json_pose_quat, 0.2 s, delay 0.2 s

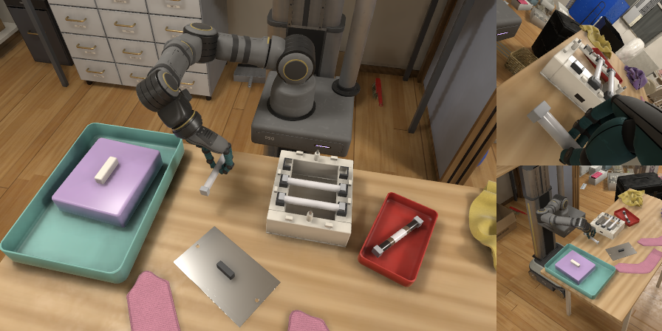R 431 -118 71, 0 0 -100, 13 99 0, 11, tips 13 28 105, 18 51 105, 4 51 105. Base. Camera 941 77 689, -64 -16 -75, -23 97 -1
{"arm": {"position": [0.431, -0.118, 0.071], "rotation": [0.000, 0.068, 0.998, -0.001], "gripper": 0.011, "thumb": [0.013, 0.028, 0.105], "index": [0.018, 0.051, 0.105], "middle": [0.004, 0.051, 0.105]}, "base": [0.000, 0.000, 0.000]}

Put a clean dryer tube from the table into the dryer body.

{"arm": {"position": [0.421, -0.067, 0.125], "rotation": [0.002, 0.225, 0.974, -0.010], "gripper": 0.000, "thumb": [0.013, 0.038, 0.103], "index": [0.018, 0.046, 0.103], "middle": [0.004, 0.047, 0.104]}}
